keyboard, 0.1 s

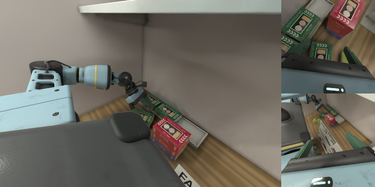R 256 69 -208, -21 58 79, 96 -1 26, 110. L 31 438 429, 56 75 -34, -51 -1 -86, 110. Base. Head 59 37. Camera 559, 0 60 80, 100 0 0

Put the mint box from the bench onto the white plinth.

L> a7 f9 w8 q1
